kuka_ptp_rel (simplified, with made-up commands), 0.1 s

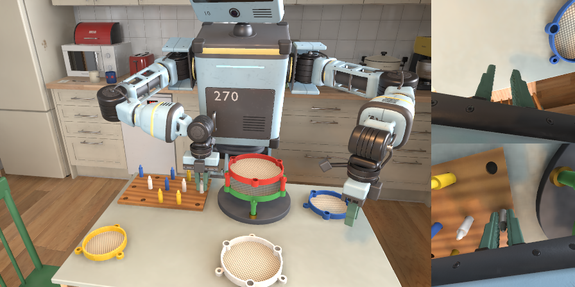R joints 90 31 -97 114 -108 82 -96, 376 -99 143, 0 0 -100, -1 100 0, 12. L joints 103 45 -100 79 91 -79 95, 549 321 201, 0 0 -100, -87 50 0, 26. Torso joints 489. Base. Camera 1178 65 673, -90 -13 -41, -14 99 0

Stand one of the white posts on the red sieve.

R: PTP_REL {A1 1.23, A2 0.23, A3 1.01, A4 0.90, A5 1.60, A6 1.17, A7 0.26}
R: GRIP(0.4)
